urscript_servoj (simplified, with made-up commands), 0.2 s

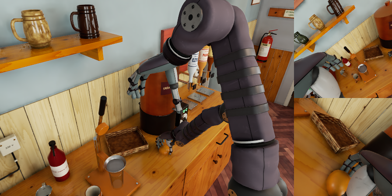R joints -31 37 -38 117 -21 -9 20, 633 -246 17, 5 0 -100, 100 2 5, 67, tips 15 0 140, 21 82 141, 4 82 141, -12 78 136, -27 81 121. L joints -86 17 -53 36 -24 110 17, 381 163 670, 0 0 -100, -100 0 0, 114, tips 15 24 137, 21 -109 141, 4 -109 140, -13 -110 136, -28 -111 118. Torso joints 527. Camera 97 535 953, 57 -65 -51, -75 -66 0
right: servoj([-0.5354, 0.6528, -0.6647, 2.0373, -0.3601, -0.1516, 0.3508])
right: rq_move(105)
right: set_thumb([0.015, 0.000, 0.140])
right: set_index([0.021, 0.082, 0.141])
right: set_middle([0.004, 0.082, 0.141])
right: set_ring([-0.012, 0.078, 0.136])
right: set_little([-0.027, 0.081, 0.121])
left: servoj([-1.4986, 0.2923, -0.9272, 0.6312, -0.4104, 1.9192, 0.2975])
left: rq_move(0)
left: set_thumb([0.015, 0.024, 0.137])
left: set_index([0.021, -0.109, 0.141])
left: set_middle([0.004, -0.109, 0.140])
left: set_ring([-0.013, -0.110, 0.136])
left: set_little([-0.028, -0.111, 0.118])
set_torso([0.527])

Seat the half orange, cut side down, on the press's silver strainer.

right: servoj([-0.5357, 0.6538, -0.6657, 2.0383, -0.3589, -0.1555, 0.3503])
right: rq_move(143)
right: set_thumb([0.015, 0.014, 0.140])
right: set_index([0.021, 0.076, 0.140])
right: set_middle([0.004, 0.079, 0.140])
right: set_ring([-0.012, 0.077, 0.136])
right: set_little([-0.027, 0.080, 0.121])
left: servoj([-1.4972, 0.2928, -0.9266, 0.6302, -0.4098, 1.9194, 0.2970])
